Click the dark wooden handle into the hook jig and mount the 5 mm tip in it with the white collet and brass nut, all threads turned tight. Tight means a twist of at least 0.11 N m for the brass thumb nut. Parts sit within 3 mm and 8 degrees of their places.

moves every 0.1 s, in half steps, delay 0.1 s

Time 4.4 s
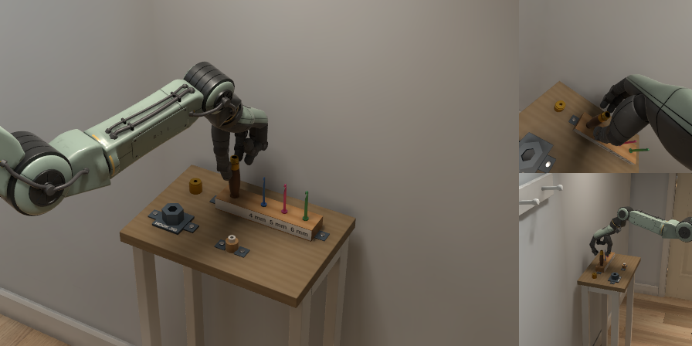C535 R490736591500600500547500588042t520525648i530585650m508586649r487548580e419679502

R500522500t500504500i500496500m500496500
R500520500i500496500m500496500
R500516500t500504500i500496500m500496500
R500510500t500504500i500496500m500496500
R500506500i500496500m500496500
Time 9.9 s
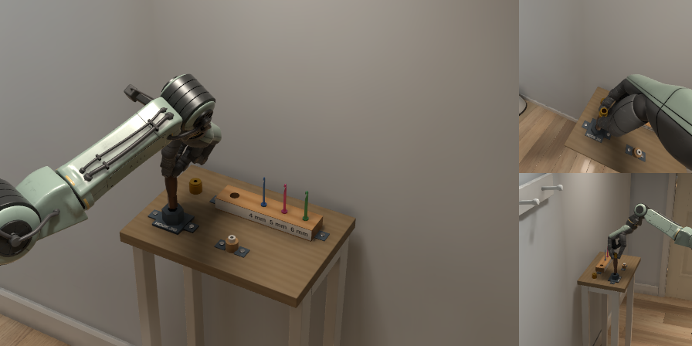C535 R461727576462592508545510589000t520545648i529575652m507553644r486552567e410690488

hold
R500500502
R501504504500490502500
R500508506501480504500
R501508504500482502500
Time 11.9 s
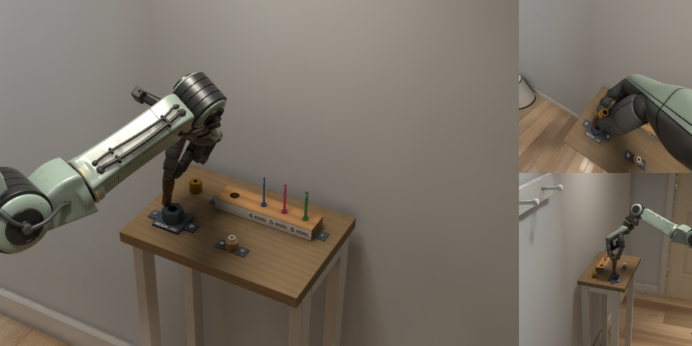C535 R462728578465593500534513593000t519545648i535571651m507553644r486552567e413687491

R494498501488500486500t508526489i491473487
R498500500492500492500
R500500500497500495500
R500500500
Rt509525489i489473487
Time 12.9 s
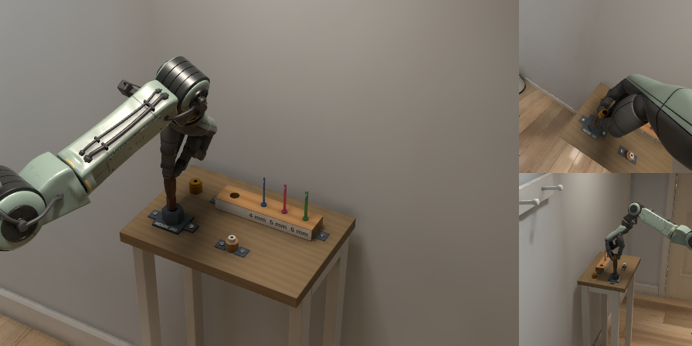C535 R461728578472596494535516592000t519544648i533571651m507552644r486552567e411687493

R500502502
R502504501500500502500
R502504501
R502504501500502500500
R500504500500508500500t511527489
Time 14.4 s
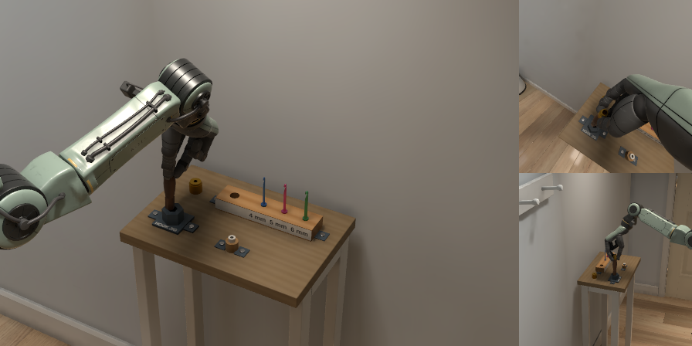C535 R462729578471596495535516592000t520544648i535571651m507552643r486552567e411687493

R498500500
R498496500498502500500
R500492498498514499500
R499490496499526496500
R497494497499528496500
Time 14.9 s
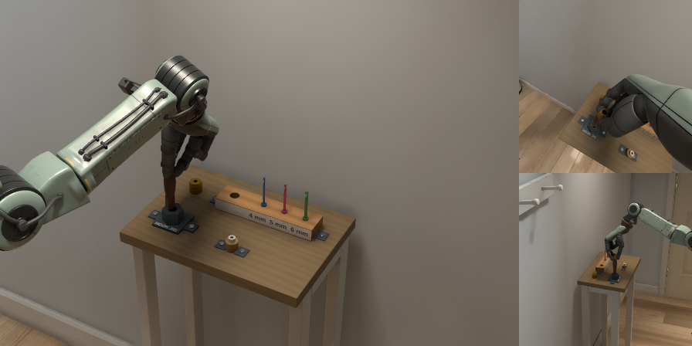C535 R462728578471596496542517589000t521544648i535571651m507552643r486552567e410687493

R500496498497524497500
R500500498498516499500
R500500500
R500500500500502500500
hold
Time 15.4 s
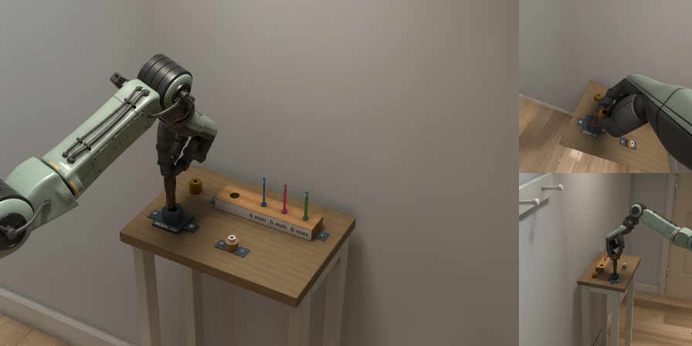C535 R462727578472596499556517581000t521544648i535571651m507552643r486552567e406690491

hold
hold
hold
R500502500501498498500
R500504498503498495500
R500504498
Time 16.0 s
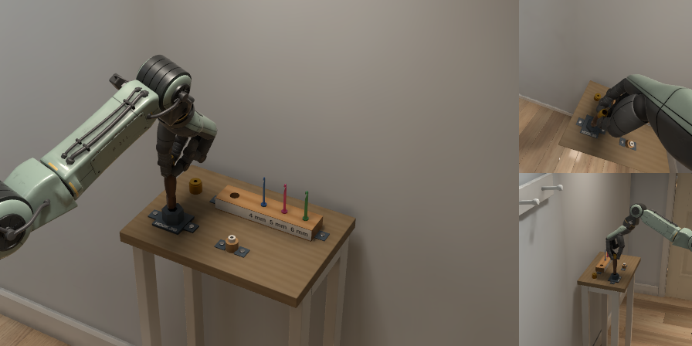C535 R462727577474596500556516581000t521544648i535571651m507552643r486552567e406690491

R500504500
R500504500
R500504500
R500504500
R500504500
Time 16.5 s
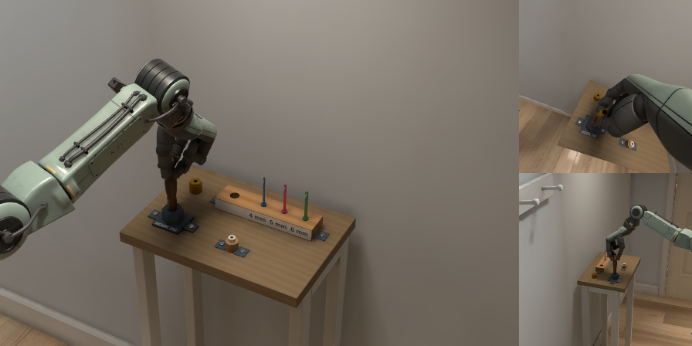C535 R462729577474597500556515582000t521544648i535571651m507552643r486552567e405690490

hold
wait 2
R500502500
R500506500
R500512500
R500514500
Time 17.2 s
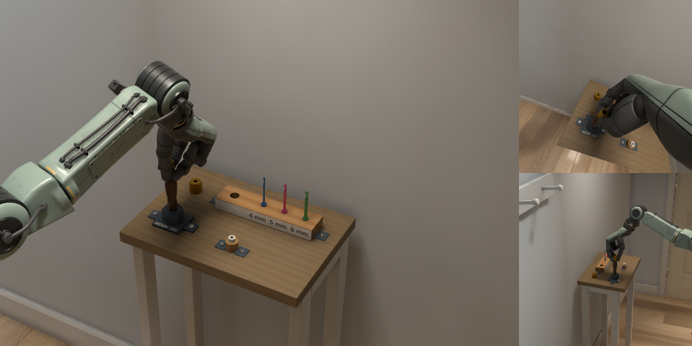C535 R462730577474597500556515581000t521544648i535571651m507552643r486552567e405691490

R500514500
R500512500
R500508500
hold
hold
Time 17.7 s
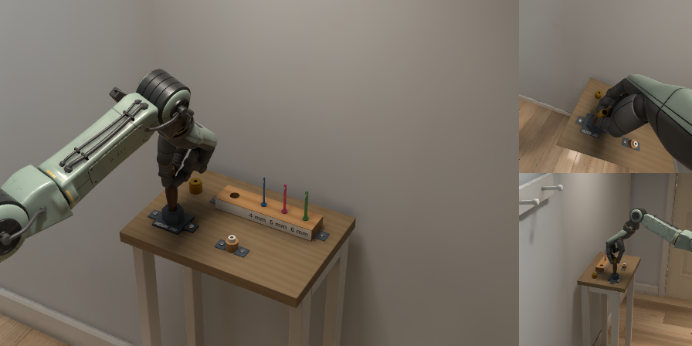C535 R462733577474597500556515582000t521544648i535571651m507552643r486552567e405691489

hold
Rt507514496i495486495
R501498498t499500500i500499500m500499500
R503500497t500499500i500501500m500501500
R503500497
Rt501500499i500500499m500502500
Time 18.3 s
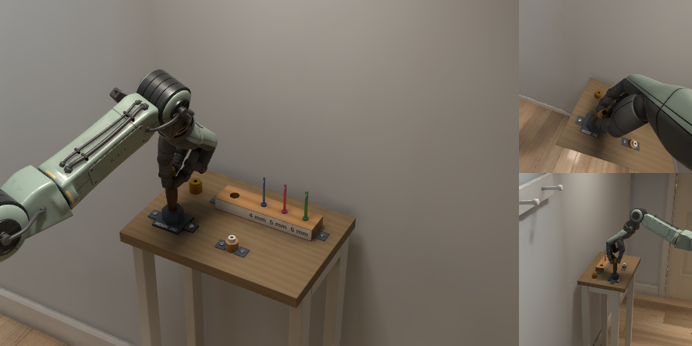C535 R462733577474597500556515582002t520542649i535573651m507552643r486552567e405691489

R502500500t501499499i500500499m500502500
Rt501496499i500504499m500506501r500500501
R500500500500498498500t500491500i498507499m500517504r500498506
R496506501500494492500t499489501i497509500m501520505
R493514504502492483500t499490501i497508500m501521504r500499506
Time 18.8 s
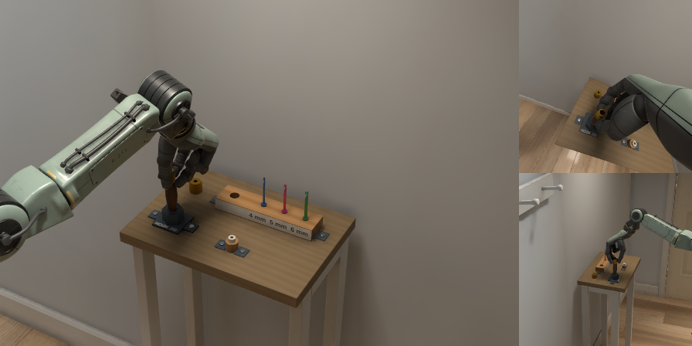C535 R463733577475597500556515582012t521537648i535577650m507560645r486551569e405691489

R489522507502488475500i498504500m501514502r501499506
R487528505501486471500t499499500m501509501r501499506
R491522504502488475500i499500500
R494514501502492483500r500499502
hold
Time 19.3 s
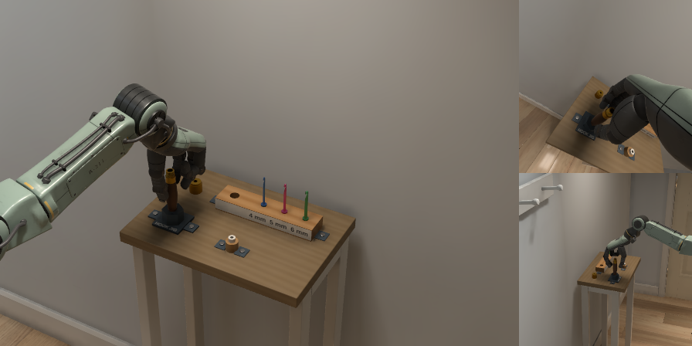C535 R461739578497600499548502588036t519528648i531584650m508583649r487549579e398694485

R500502500m500500501r500500501
hold
hold
hold
R500502502t500503500i500497500m500496500
Rt500504500i500495500m500494500
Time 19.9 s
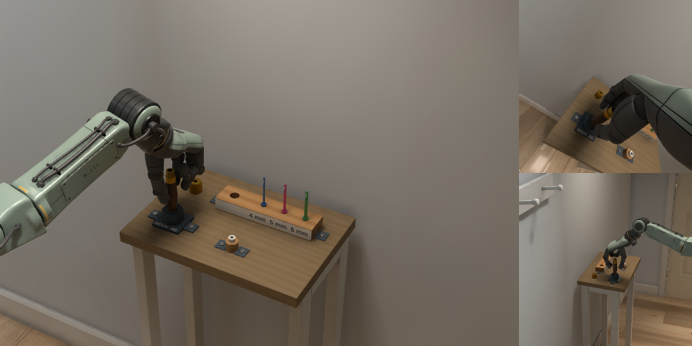C535 R461740578500600500547500588035t519529648i531583650m508583650r487549580e397695484

Rt500504500m500494500
Rt500504500i500495500m500494500
Rt500503500i500495500m500494500
Rt500503500i500495500m500494500
Rt500504500i500495500m500494500
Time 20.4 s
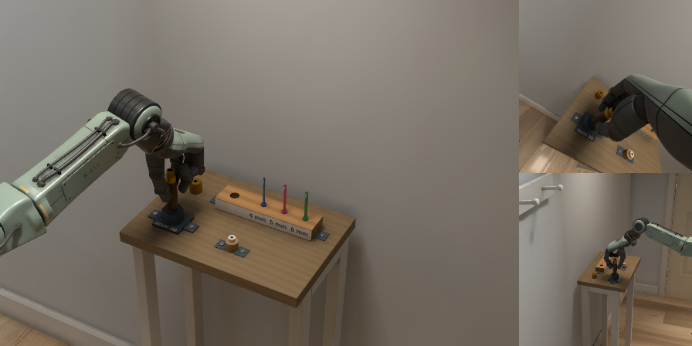C535 R461740579500600500547500588020t520535649i531575650m508573650r487549580e397695484

Rt500504500i500495500m500494500
Rt500501500i500495500m500494499
Rt500506498i499497499m500497498
Rt502519494i498493497m499493496r500500497
Rt503531489i498488495m499488494r500500496
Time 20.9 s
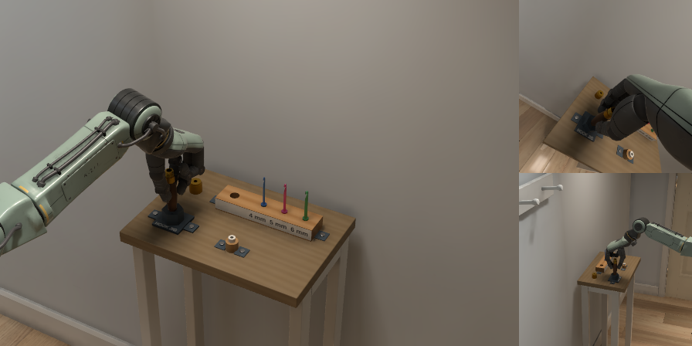C535 R461740579500600500547500588014t520537648i530572650m508568650r487549579e397695484

Rt503532488i498485494m499486493
Ri497483494m499485493r500500497
R498500500r500500497
R498504500r500500497
R500508500r500500497
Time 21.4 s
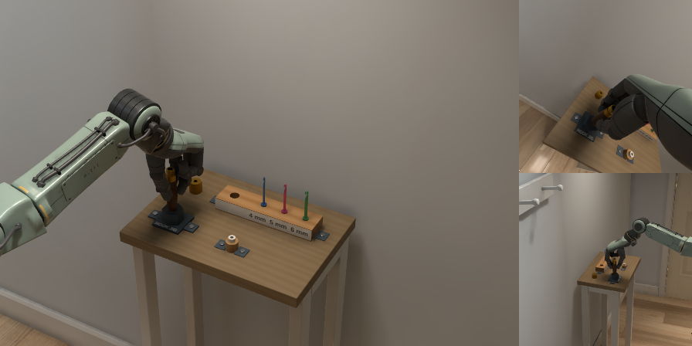C535 R461740579500600500547500588012t520539648i531572650m508567650r487549574e397695484

R500512500r500501497
R498518500
R498522499r500501497
R498526499498500500500
R498528500
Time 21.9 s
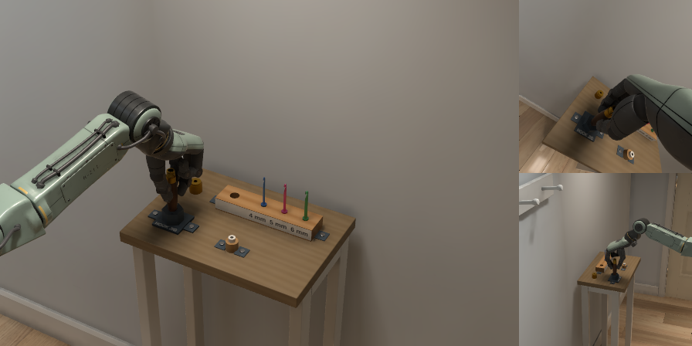C535 R461741578500600501547499588011t520539648i530571650m508567649r487550570e397695484

Rt503531488r499501498
R498528500
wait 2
R498516500
R498506500
R498498500
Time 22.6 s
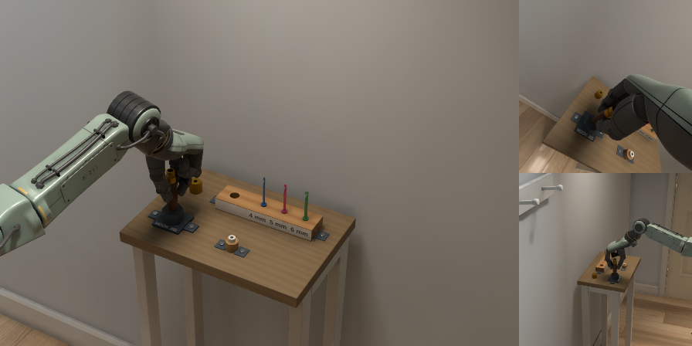C535 R461741578500600500547500588011t520538648i530571650m508567650r486551567e396695484

R498494500
hold
R499494502
hold
hold
R500494500
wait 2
Rt501516495i499492497m499492496
R500496500t500500499i500499500m500499500
Rt500499500i500501500m500501500
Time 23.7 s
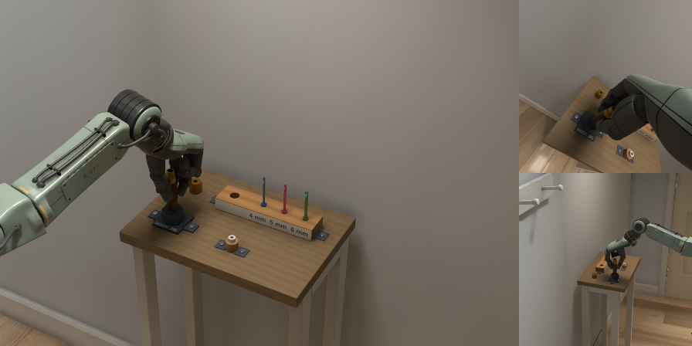C535 R461740578500600500547500588012t520538648i531572650m508567650r486551567e396695484

hold
Rt500501500i500501500m500502500
R500498500t501500500i500501500
R500482500t500496500i500505500m500506500r500500501
R500460500t500492500i500508500m500512500r500498506
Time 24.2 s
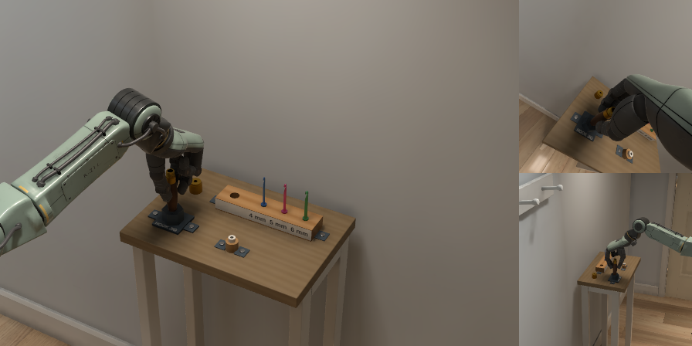C535 R461740578500600500547500588017t519536649i531574650m508569650r486551567e397695484

R500442500t500490500i500510500m500514500r501499506
R500436500t500494500m500510500r501499507
R500448500t500498500r500499507
R500468500t500501500
R500486500
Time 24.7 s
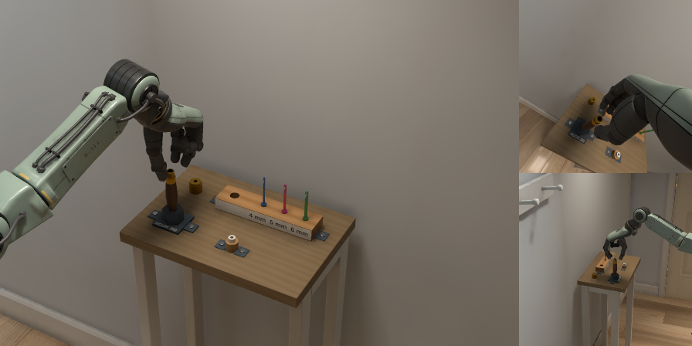C535 R461726578500600500547500588039t519526649i531584650m508584650r487549576e398694486

Rr500500501
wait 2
Rt500499500i500502500m500500499r500500501
Rt499491502i498512502m499490494
Rt500476502i496523502m499474474
Rt500470500i491532499m500469452
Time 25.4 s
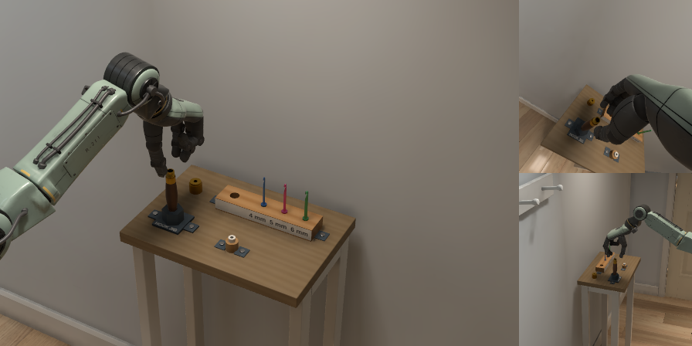C535 R461724578500600500547500588044t519522650i530593652m508578646r486548580e399693487

Rt501471497i492524497m499480453
Rt500481497i494516496m501495473
Ri497507498m501500488
Rm501501494
hold
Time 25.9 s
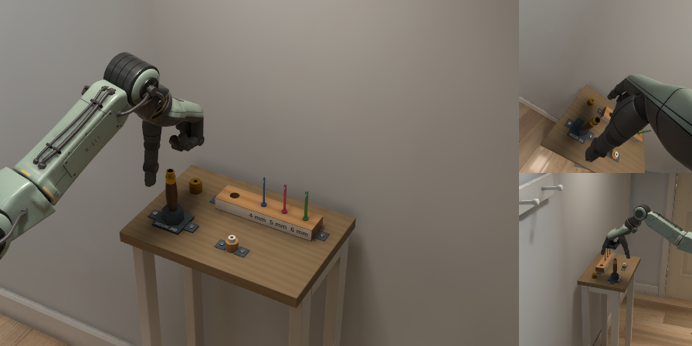C535 R461724578500600500547500588082t519487648i520625649m507552593r486548580e399693487

R505500497500500498500t500507501i499491501
R516498488499500494500t500511501i499489501
R529498476497500488500t500512501i500489501
R545498466498498482500t500510500i500491500
R556498461497498478500t500510500i500490500
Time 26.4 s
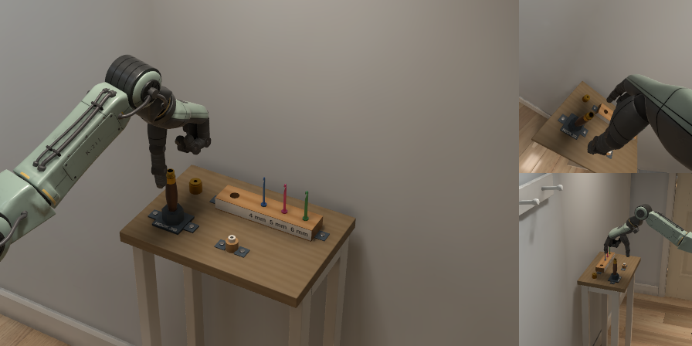C535 R466724575506600498547498588064t519499649i519612650m508553590r486548580e399694486

R558500459495500479500t500510500i500490500
R558508459494500477500t500511500i500490500
R556518459494498477500t500509500i500494500
R552534462495500481500t500503500i500495500
R542554471498500484500t500502500i500498500
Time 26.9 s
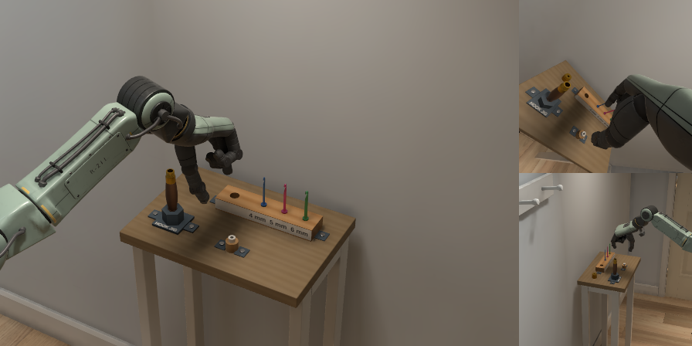C535 R485727562528596494545493589042t519514649i519598650m508553590r486548580e398695480

R528568479497500488500t501505500i501493500m500500499r500500499
R514572488498500492500t500499500i500499500m499500500r501500500
R505564497t499500500i500501500m499500500
R501544498t500499500m500500501
R500524500m501500500
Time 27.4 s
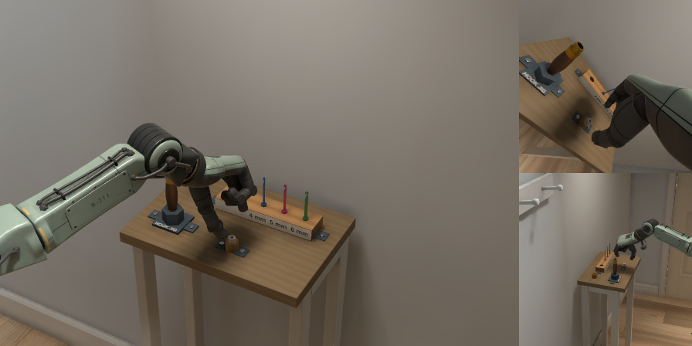C535 R490743559534594492544491589040t519515649i520596650m507553590r487548580e397697477

R498512500r499500500
hold
hold
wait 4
R500502500t500503500i500497500
R500506500500500498500t500505500i500495500
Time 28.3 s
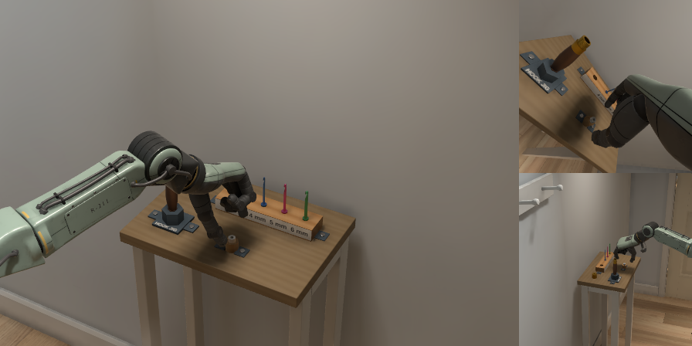C535 R489746559534594493544491589040t520516649i520596650m508553590r486548580e396697477

R502508500i500495500
R500510500t500504500i500495500
R500510500t499504500i500495500
R500512500t500504500i500495500
R500512500t500504500i500495500
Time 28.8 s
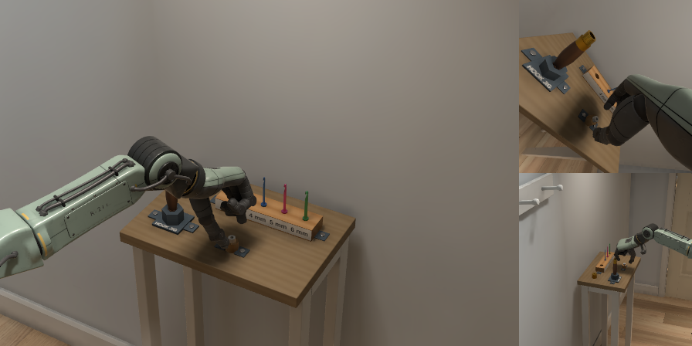C535 R490749559535593492544491589028t519523649i520588650m508552590r486548580e396697477

R500510500t500504500i500495500
R500510500t500505500i500495500
R500510500t500505500i501495500
R500510500t500505500i501495500
R500508500t500505500i501495500
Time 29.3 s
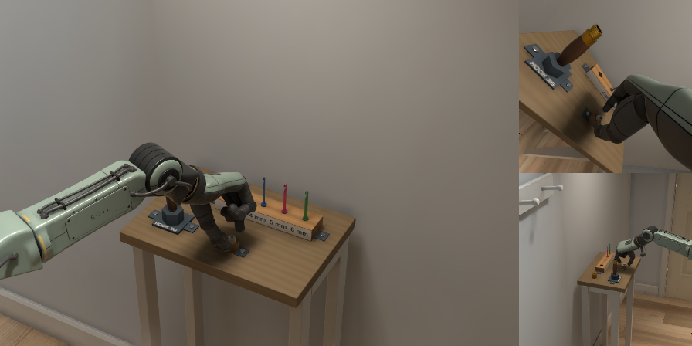C535 R490752559535593492544491589018t520530649i521580650m508552590r486548580e396697477

R500506500t500505500i500496500
R500504500t500505500i500496500
R500504500t500505500i500496500
Rt499505500i500495500
Rt500500499i501495500
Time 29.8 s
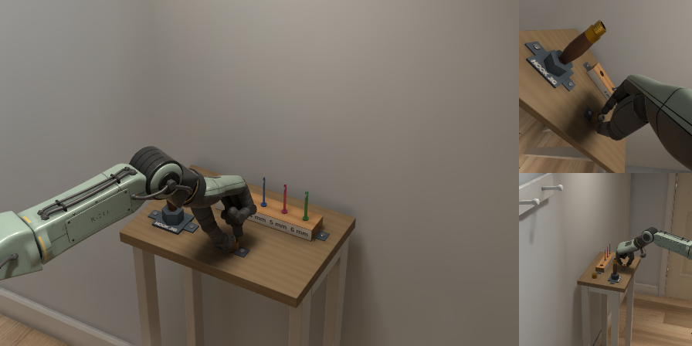C535 R490753559535593492544491589008t519536649i521573650m508552590r486548580e396697477

Rt500500499i500495500
Rt501506499i501497499
Rt501510498i501495498m500500498r500500498
Rm500500496r500500497
Rr500500496
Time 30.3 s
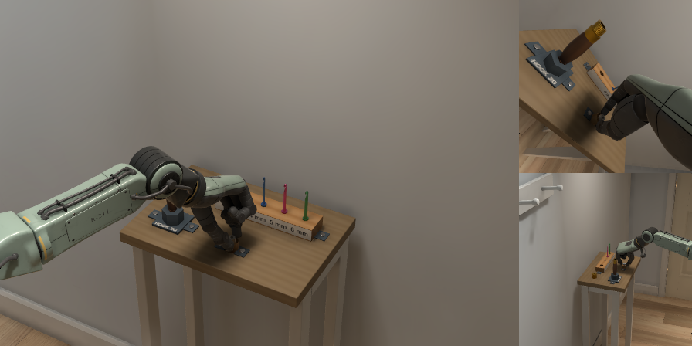C535 R490753559535593493544491589005t519538648i522570650m508553588r486548579e396697477

Ri500496499m500500497
Rt502506499i501496499m500500497r500501497
Rt502507499i501495499m500500497
Rt502508498i501494498m500500497r500501497
R498498500t502509498i501493498m500500497
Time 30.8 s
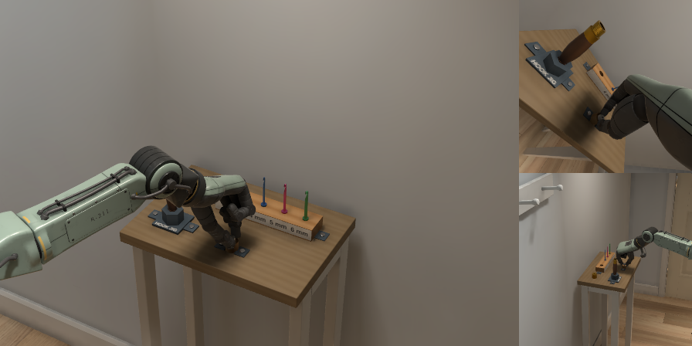C535 R490752559535593493544491589001t518541648i522569649m508553583r486549574e396697477

R499494502t502510497i501491497r500501498
R500494502t502511497m500500498r500501498
Rt502511497i502489496m500501498r500501498
Rt502512496i502489496m500501497r500501498
Rt502513496i502488496
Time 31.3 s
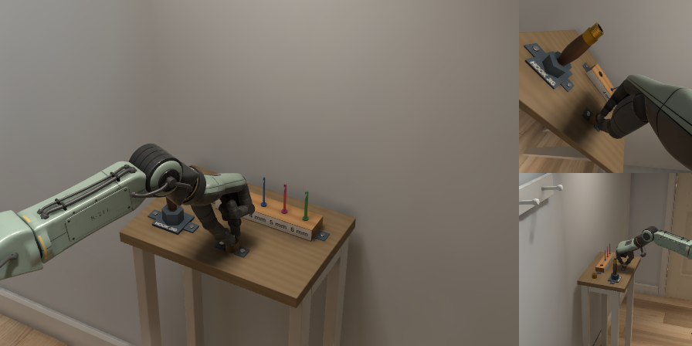C535 R490752559535593492544491589000t519543648i522568649m509553579r486551570e396697477

Rt502514496i502487496m500500498r500500498
hold
hold
hold
R498504500t503510497i502490496m500500499r500501499
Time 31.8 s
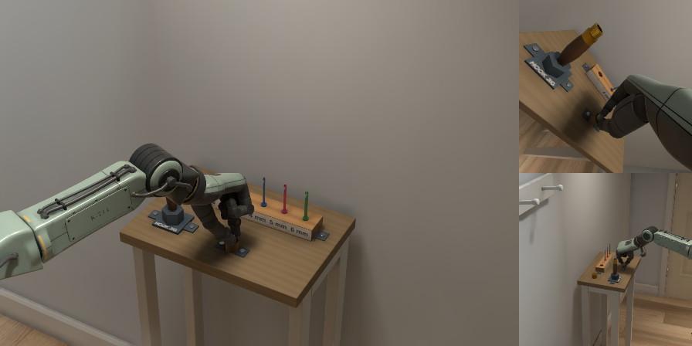C535 R490751559535593492544491589000t518543648i522567650m509554577r486551568e396697477

R498506500t501503499i501497499r500501500
Rt500499500i500501500m500500501r500500501
Rm500500501r500499501
Ri499501500
Rt501500500
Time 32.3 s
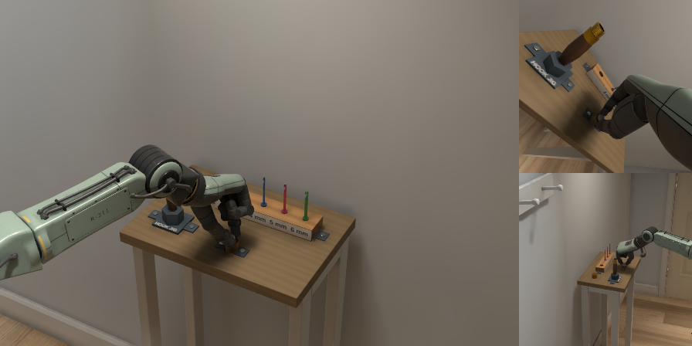C535 R490752559535593493544491589001t517541648i522569650m509554577r486551569e396697477

R498500500t501497500i500503500
R497498503t501492500i499508500m500500502r500499503
Rt502490500i499510500r500499506
Rt502494500i499507500m500497506r500499507
Rt501499500m499499505r500499506
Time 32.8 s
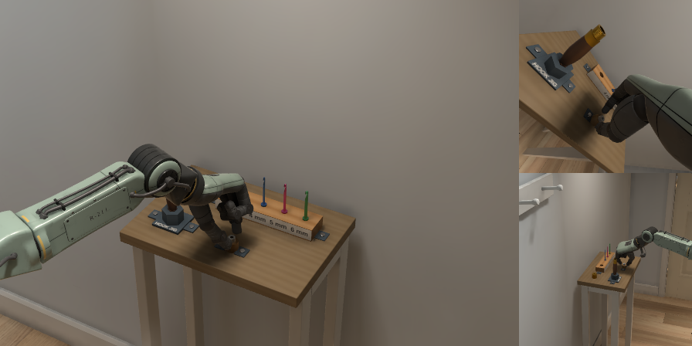C535 R489752559535593492544491589014t519533648i521578650m509554579r486550573e396697477

Rr500499505
Rm500500503
Rm500500503
Rm500500506
R500502500t500503500i500496500
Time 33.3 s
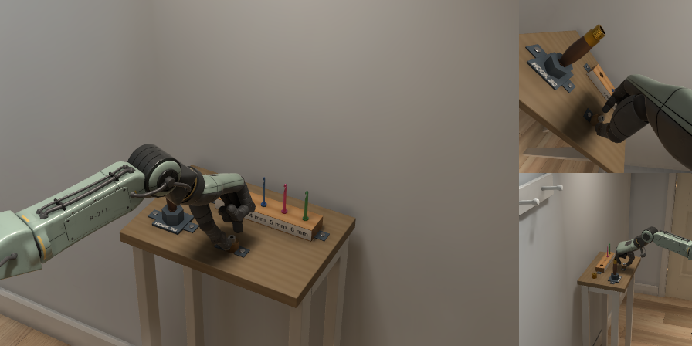C535 R489752559535593492544491589014t519533648i521580650m508552586r486549579e396697477

hold
R500504500i500496500
R500504500t500503500i500496500
Rt500498500i500496500
R500502500i500496500
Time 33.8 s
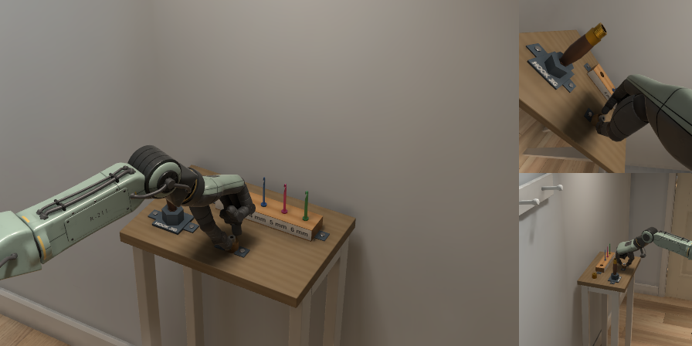C535 R489752559535593492544491589008t519536648i521574650m508552590r486549579e396697477

Ri500496500
R500502500i500496500
Rt500502500i500498499
Rt501506499i501495498m500500498r500500499
Rm500500496r500500497
Rt501506499i501495499
Rm500500496r500500497
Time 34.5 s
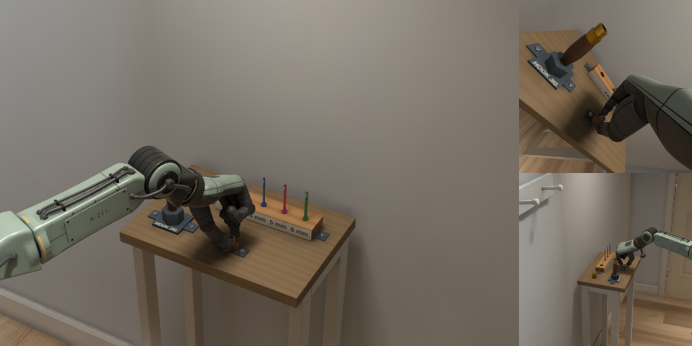C535 R489753559535593493544491589006t519536648i522569649m508552588r486549578e396697477

Rr500501498
R500498500
R500492500i500496499m500500499
Rt500504499r500500499
Rt500505499i500495499m500500498r500500498
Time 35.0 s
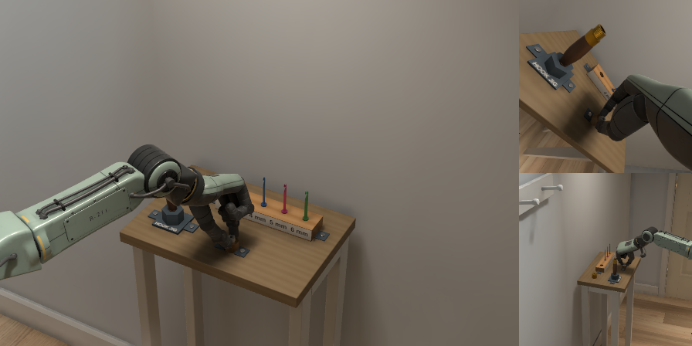C535 R489752559535593492544491589003t520538648i522567649m508552584r486549575e396697477

Rm500500497r500501497
Ri501495498m500500496r500501497
Rt500505499i501494498m500500496r500501497
Rm500500497r500501497
Rm500501497r500501497
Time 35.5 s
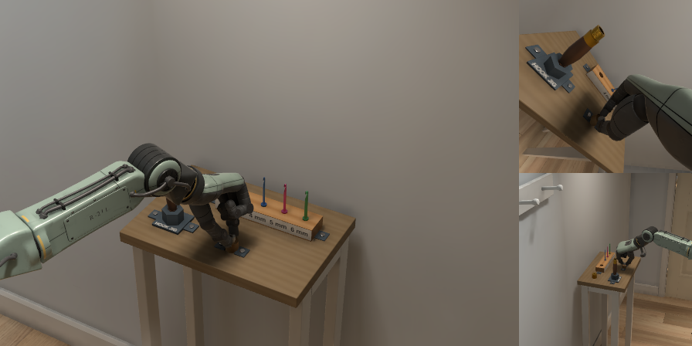C535 R489752559535593492544491589002t519538648i522566649m508553579r486551570e396697477

Rt501506499
R500498500
R500494500
R500490500
hold
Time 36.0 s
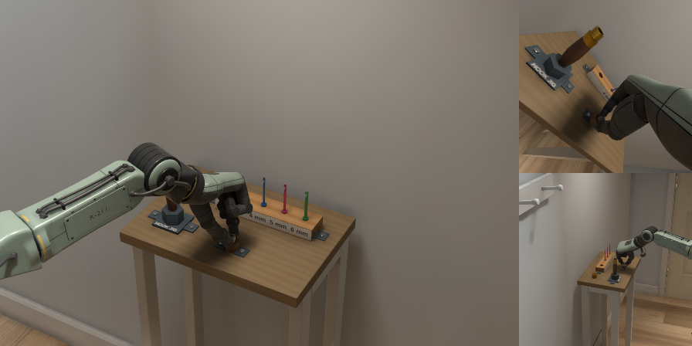C535 R489751559535593493544491589002t519539648i522566649m508554577r486552568e396697477

hold
hold
R500490500
R500476500
R497452503
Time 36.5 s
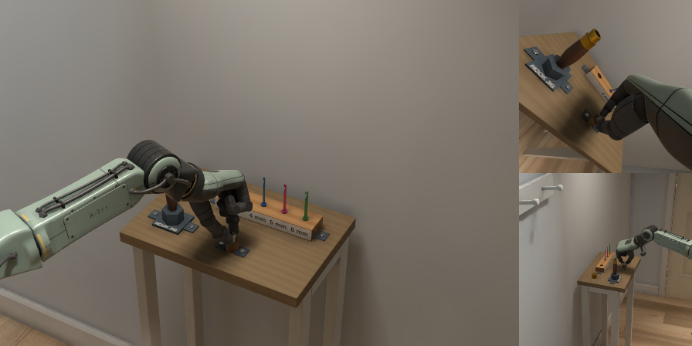C535 R489749559535593493544491589002t519539648i522566649m508554577r486552568e396697477

R491432506
R486420510498498500500t501507498i501494498m500500499
R481416515t501508498i501492497
R471420524495496503500t501510498i502490497
R460432531491494504500t501511497i502489496r500500499
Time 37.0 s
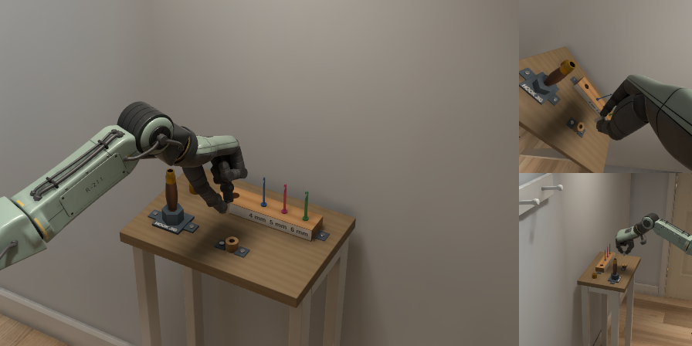C535 R486731561535593492543491590002t519539648i522566649m508554576r486552568e396696478

R449450542487490505500t501513496i502487495
R440466548483488506500t501514496i502486495
R435482552484488508500t502512497i502488496
R436494549484488508500t502513496i502487495
R443502543485488506500t503514496i502486495
